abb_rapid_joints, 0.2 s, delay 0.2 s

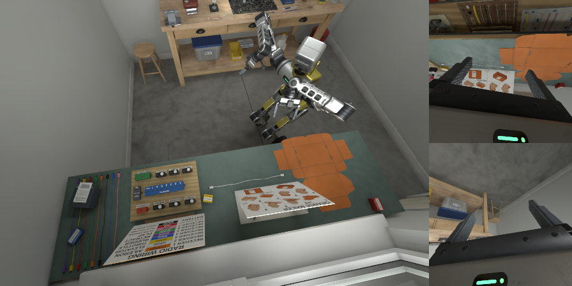R joints 159 39 -121 119 -66 101 -65, 353 -236 1065, 30 -44 -85, 81 58 0, 110. L joints 150 43 -110 119 -70 109 -61, 352 240 1065, 30 44 -85, -82 57 0, 110. Torso joints 270. Base. Camera 996 542 1941, -18 -36 -92, -89 46 0
T_ROB_R: MoveAbsJ [159.0,39.0,-121.1,118.6,-66.4,100.8,-64.7], vmax, fine, tool0;
T_ROB_R: g_MoveTo 110.0;
T_ROB_L: MoveAbsJ [149.7,43.0,-110.1,119.0,-70.3,108.6,-61.3], vmax, fine, tool0;
T_ROB_L: g_MoveTo 110.0;
Set_torso [270.3];
Set_base [0.0,0.0,0.0];

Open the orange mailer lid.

T_ROB_R: MoveAbsJ [158.9,38.8,-121.1,118.5,-66.3,100.7,-64.6], vmax, fine, tool0;
T_ROB_L: MoveAbsJ [149.8,43.3,-110.1,119.2,-70.4,108.7,-61.4], vmax, fine, tool0;
Set_base [0.0,0.0,8.4];
